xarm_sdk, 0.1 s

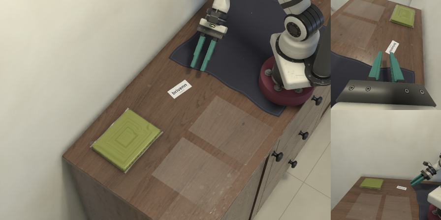R 265 -72 58, 45 62 -64, 83 -56 5, 21. Camera 485 925 1415, -6 -53 -85, -99 15 -2
arm.set_servo_cartesian([265.2, -72.1, 57.6, 175.8, -50.4, 59.4])
arm.set_gripper_position(228)

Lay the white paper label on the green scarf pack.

arm.set_servo_cartesian([267.7, -70.0, 46.7, 175.7, -49.8, 59.3])
